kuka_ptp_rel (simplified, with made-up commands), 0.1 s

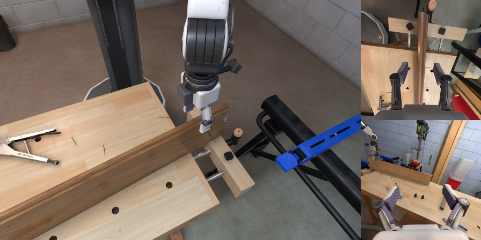R joints 141 53 101 66 -54 19, 604 -351 1150, 60 79 -7, 78 -57 25, 96. L joints 126 31 81 -30 -46 -53, 576 491 962, -4 4 -100, 75 66 -1, 60. Torso joints 710. Camera 905 483 1388, -59 -6 -80, -16 99 5

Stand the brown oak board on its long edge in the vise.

R: PTP_REL {A1 0.07, A2 0.05, A3 0.08, A4 -0.03, A5 0.08, A6 -0.02}
L: PTP_REL {A1 -1.01, A2 -1.92, A3 -1.42, A4 5.36, A5 0.86, A6 -2.60}
